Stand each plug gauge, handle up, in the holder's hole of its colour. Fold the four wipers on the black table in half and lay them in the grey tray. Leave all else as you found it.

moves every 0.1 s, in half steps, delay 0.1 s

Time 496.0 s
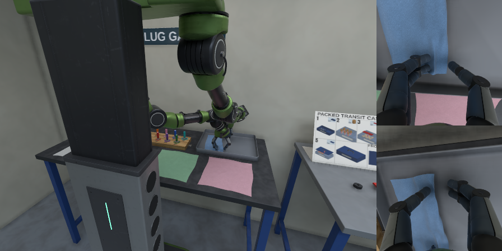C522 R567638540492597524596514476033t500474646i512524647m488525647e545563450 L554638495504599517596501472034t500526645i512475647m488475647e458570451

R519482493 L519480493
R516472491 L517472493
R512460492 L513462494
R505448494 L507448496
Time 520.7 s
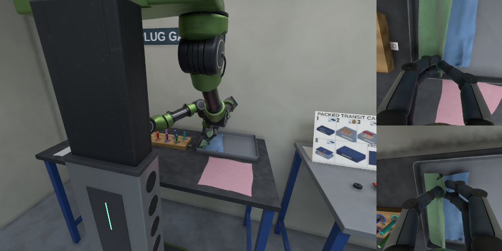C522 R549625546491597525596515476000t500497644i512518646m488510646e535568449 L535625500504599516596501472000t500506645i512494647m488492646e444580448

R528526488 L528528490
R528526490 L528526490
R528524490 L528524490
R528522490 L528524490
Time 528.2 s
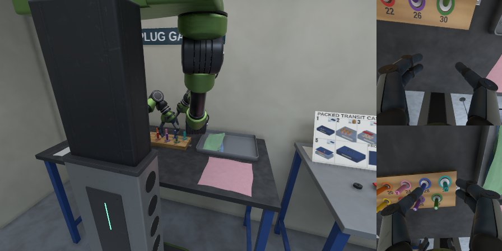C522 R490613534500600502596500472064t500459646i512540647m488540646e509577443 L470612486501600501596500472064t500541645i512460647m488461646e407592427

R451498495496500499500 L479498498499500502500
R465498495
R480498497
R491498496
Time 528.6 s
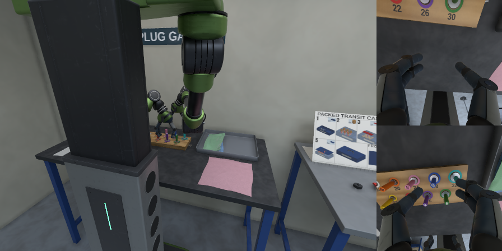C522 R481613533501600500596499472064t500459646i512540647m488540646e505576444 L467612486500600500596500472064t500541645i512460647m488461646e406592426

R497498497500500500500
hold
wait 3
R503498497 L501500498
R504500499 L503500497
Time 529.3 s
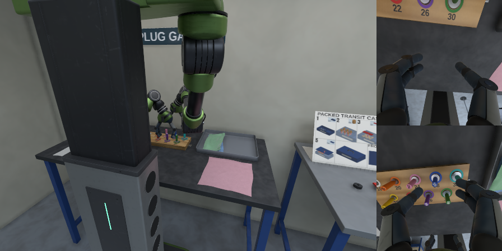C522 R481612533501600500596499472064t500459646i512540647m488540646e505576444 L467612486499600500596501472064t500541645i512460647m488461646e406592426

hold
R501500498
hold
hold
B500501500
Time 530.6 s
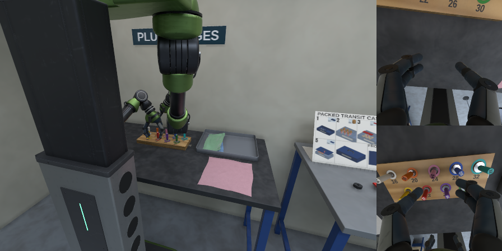C522 R457613532501600500596499472064t500459646i512540647m488540646e481576443 L443612485499600500596501472064t500541645i512460647m488461646e382592425

B482555499
B480559500
B479562500
B478564500
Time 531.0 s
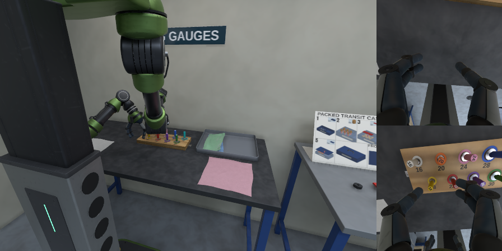C522 R434613531501600500596499472064t500459646i512540647m488540646e461576442 L420612484499600500596501472064t500541645i512460647m488461646e362592424

B478566500
B478566500
B478566500
B477566500
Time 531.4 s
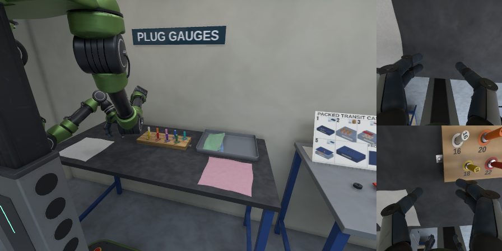C522 R403613530501600500596499472064t500459646i512540647m488540646e431576441 L389612482500600500596500472064t500541645i512460647m488461646e332592423

B478565500
B479562500
B480559500
B481555500
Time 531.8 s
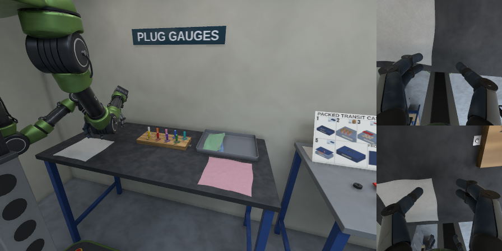C522 R373613528501600500596498472064t500459646i512540647m488540646e401576440 L359612481500600500596500472064t500541645i512460647m488461646e302592421

B483551499
B485546499
B487540500
B488534500
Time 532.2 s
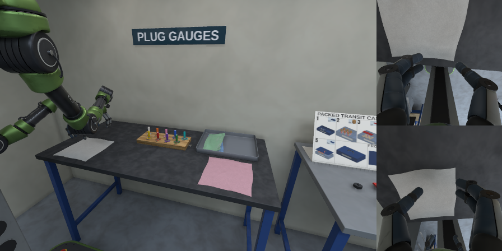C522 R350613527501600500596498472064t500459646i512540647m488540646e377576439 L336612480500600500596500472064t500541645i512460647m488461646e278592421

B490528500
B493521500
B496514500
B498507500
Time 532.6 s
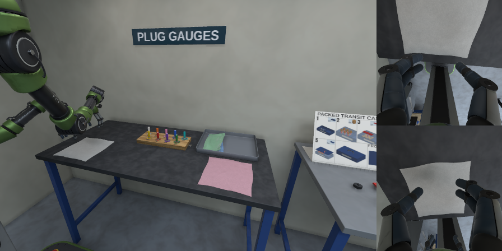C522 R338613527502600500596498472064t500459646i512540647m488540646e363576438 L324612480500600500596500472064t500541645i512460647m488461646e264592420

L504500499
hold
hold
hold
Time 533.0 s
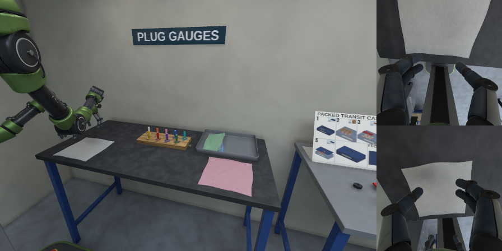C522 R338613527501600499596499472064t500459646i512540647m488540646e361576438 L324612480499600500596501472064t500541645i512460647m488461646e262592420

hold
hold
hold
hold
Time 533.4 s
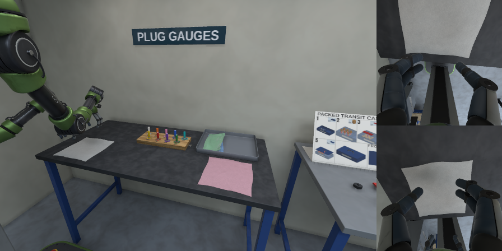C522 R337613527501600500596499472064t500459646i512540647m488540646e361576438 L323612480500600500596500472064t500541645i512460647m488461646e262592420

R501502498 L501502498
R499514498 L499514498
R498532501 L500532500
R499554502 L498556501
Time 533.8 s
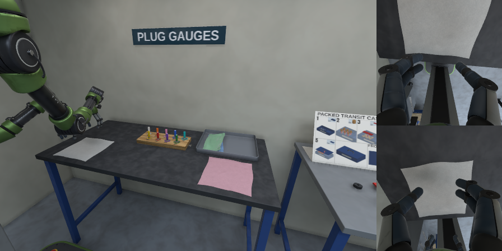C522 R338614527501600500596499472064t500459646i512540647m488540646e361576438 L323614480499600500596501472064t500541645i512460647m488461646e262592420

R499572502 L499574502
R499578502 L499580502
R499574502 L501576502
R499564502 L500566500
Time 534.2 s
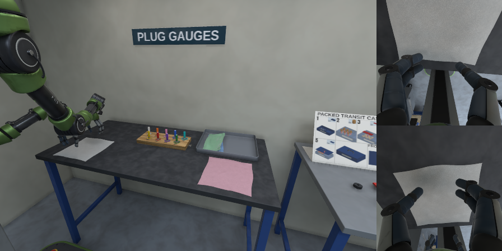C522 R337627528501600499596499472064t500459646i512540647m488540646e361577437 L323627481499600500596501472064t500541645i512460647m488461646e260593417

R498556501 L500558500
R498546501 L500548500
R499540498 L499540498
R501530498 L499530498
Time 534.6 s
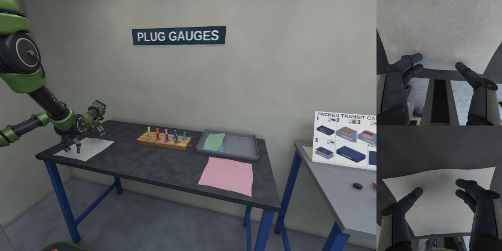C522 R337637528501600499596499472064t500459646i512540647m488540646e361577438 L323637481499600500596501472064t500541645i512460647m488461646e259593415

R501522498 L499522498
R501512498 L499514498
R499506498 L501508498
R499502498
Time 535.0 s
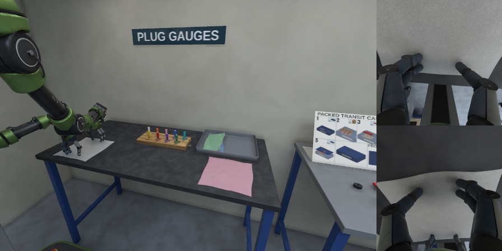C522 R337641528501600499596499472064t500459646i512540647m488540646e361577438 L323641481499600500596501472064t500541645i512460647m488461646e259593414

hold
L499500498
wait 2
Rt500505500i500495500m500495500 Lt500495500i500505500m500505500
hold
Lt500495500
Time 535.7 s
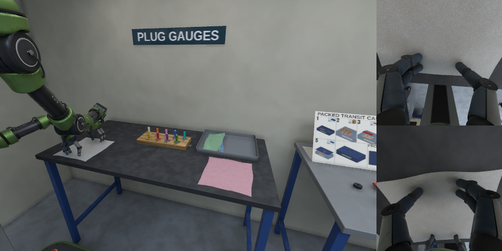C522 R337641528501600500596499472063t500459646i512540647m488540646e361577438 L323641481499600500596501472063t500541645i512460647m488461646e258593414

Rt500505500i500495500m500495500 Lt500495500i500505500m500505500
Rt500505500i500495500m500495500 Lt500495500i500505500m500505500
Rt500505500i500495500m500495500 Lt500495500
Rt500505500i500495500m500495500 Lt500495500i500505500m500505500
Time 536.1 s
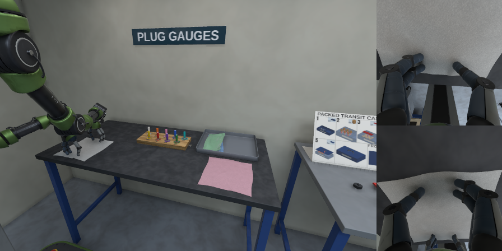C522 R337641528501600500596499472055t500463646i512536647m488534646e361577438 L323641481499600500596501472054t500535645i512462647m488465646e258593414

Rt500505500i500495500m500495500 Lt500495500i500505500m500505500
Rt500505499i500494499m500495500 Lt500495500i500505500m500505500
Rt500505499m500495500 Lt500495500i500505500m500505500
Rt500505500i500494500m500495500 Lt500495500i500505500m500505500
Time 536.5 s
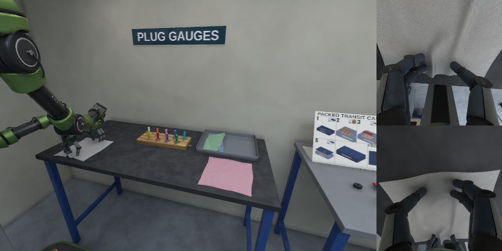C522 R337641528501600500596499472046t500467646i512533647m488528646e361577438 L323641481499600500596501472045t500529645i512465647m488469647e258593414

Rt500505500i500495500m500495500 L501502498500500500500t500495500i500505500m500505500
Rm500495500 Lt500495500i500506500m500505500
Rt500505500i500495500m500495500 Lt500495500m500505500
Rt500505500i500495500m500495500 Lt500495500i500506500m500506500
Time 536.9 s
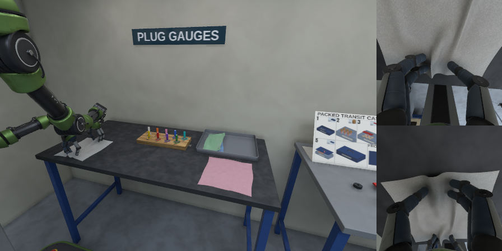C522 R337641528501600500596499472037t500470646i512527647m488523646e361577438 L323641481499600500596501472037t500524646i512467647m488472647e258593414

Rt500505500i500495500m500495500 Lt500495500i500506500
Rt500506500i500495500m500495500 Lt500495500i500506499m500501499
Rt500506500i500495500m500495500 Lt500495500i500506499
Rt500506500i500495500m500495500 Lt500495500i500506500
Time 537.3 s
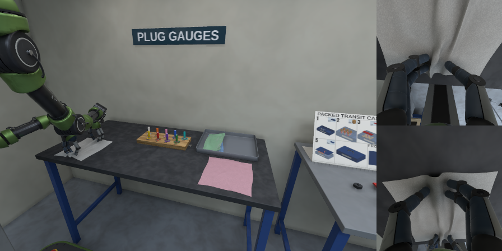C522 R337641528501600500596499472029t500473646i512522647m488517646e361577438 L323641481499600500596501472029t500518646i512473647m488472647e259593414

Rt500506499i500495500m500495500 Lt500495500i500505500
Rt500507499i500495500m500495500 Lt500494500i500505500
Rt500507499i500495500m500495500 Lt500494500i500505500
Ri500495500m500495500 Lt500499499i500505500
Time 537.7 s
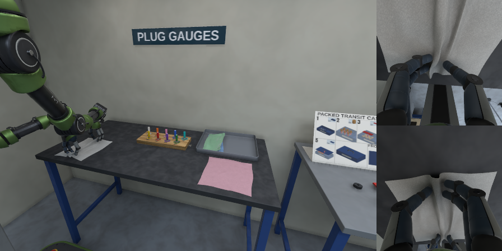C522 R337641528501600500596499472019t500478646i512517647m488512647e361577438 L323641481499600500596501472022t500515646i512479647m488473646e259593414

Rt500505500i500494500m500495500 Li500505500
Rt500504500i500494500m500495500 Lt500500499i500505500
Rt500504500i500498499m500495500 Li500505500
Rt500505500m500495500 Li500506500
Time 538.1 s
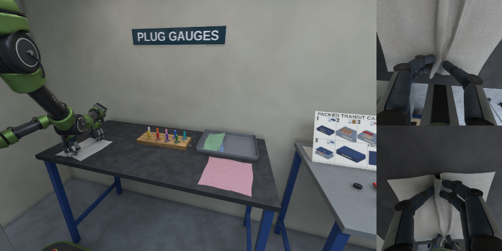C522 R337641528501600500596498472009t500485645i512515648m488506647e361577438 L323641481499600500596501472019t500515646i512484647m488473646e259593414

Rt500505500m500495500 Li500506500
Rt500505500 Li500502499
Rt500505500m500498499 L501502498t500496499i500504499m500502500
Rt500506500 Lt500493497i500506497m500505499
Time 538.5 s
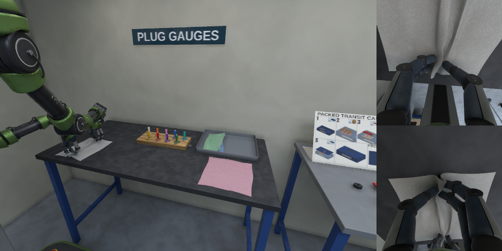C522 R337641528501600500596498472003t500489646i512514646m488504648e361576438 L323641481499600500596501472018t500514645i512486647m488473646e258593414

Rt500502499m500497499
Rt500505498i500497500m500494498 Lt500495498m500504499
Rt500508496i500494498m500490496
Li500502500
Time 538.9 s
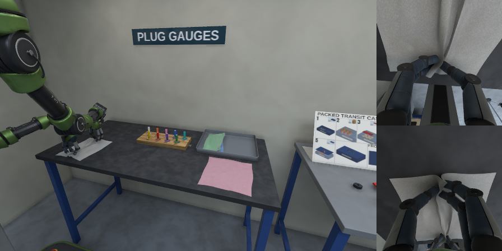C522 R337641528501600500596499472001t500490646i512513646m488504648e361576438 L323641481499600500596501472007t500508643i512491645m488477645e258593414

hold
Lm500501500
Lt500499500
Ri500499500 Lm500501500
Rt500507497m500492497 Lm500501500
R499498498t500502498i500502500m500498498 L499496498t500503500i500498500
R501494498t500494499i500507501m500509499 L499492498t500510502i500492501m500500501
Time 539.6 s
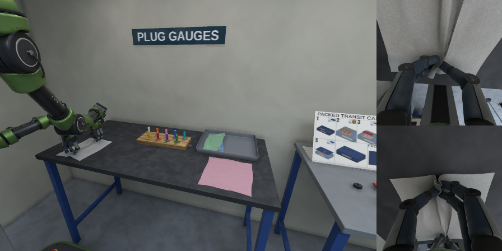C522 R337641528501600499596499472000t500491646i512509645m488504647e361576438 L323641481499600500596501472005t500507643i512492645m488479645e258593414

R501492498t500488500i500511501m500516499 L498490499t500514502i500488501
R504490499t500487500i500510501m500517499 L498492499t500512502i500489501m500500501
R505494496t500491501 L496496499
R505496496m500506500 L496498499
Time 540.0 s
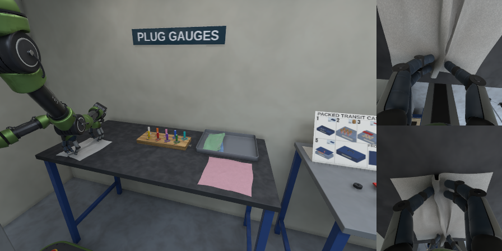C522 R337640528501600500596499472021t500480645i512519646m488518646e361577437 L323640481499600500596501472023t500520645i512481646m488479646e258593414

R507498496 L494498500
R507498496 L494498502t500501500
R507500496 L492500502
R505500496
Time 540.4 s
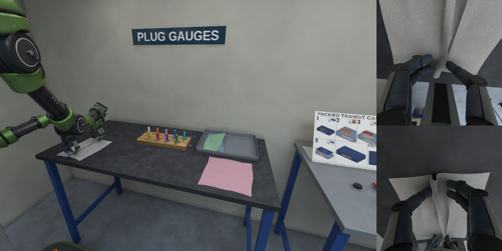C522 R339640528501600500596499472026t500478646i512521646m488521646e362577437 L322640481499600500596501472026t500522645i512479646m488479646e258593414

R505502496 L496502499
R503504497 L498504499
L498506499
R501504498
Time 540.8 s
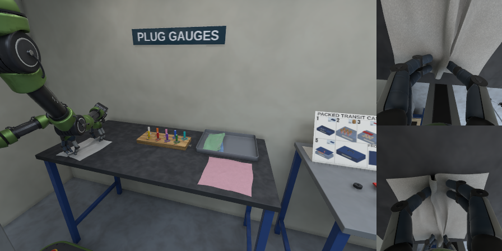C522 R339640528501600500596499472026t500478646i512521646m488521646e362577437 L321640482499600500596501472026t500522645i512479646m488479646e258593414

L499504498
R501504498
R499502498
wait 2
Rt500505500i500495500m500496500 Lt500496500i500505500m500504500
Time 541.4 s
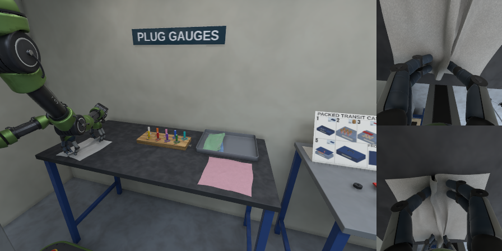C522 R339641528501600500596499472026t500478646i512521646m488521646e362577437 L321641482499600500596501472026t500522645i512479646m488479646e258592414

hold
Rt500505500 Lt500496500m500504500
Rt500506499i500495500m500496500 L499502498t500495500i500505500m500504500
Rt500506499i500495500m500496500 Lt500495500i500505500m500504500
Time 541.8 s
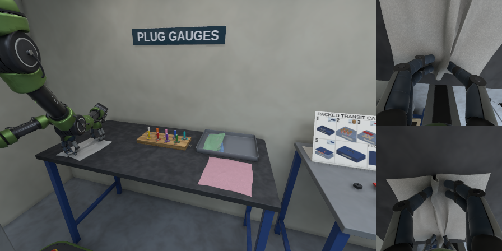C522 R339641528501600500596499472020t500480646i512517646m488518646e362577437 L321641482499600500596501472020t500520646i512484646m488482646e258592414

Rt500501499i500495500m500496500 Lt500499500m500504500
Rt500499500i500495500m500496500 Li500505500m500504500
Ri500495500m500496500 Li500505500m500504500
Ri500495500m500496500 Li500505500m500504500
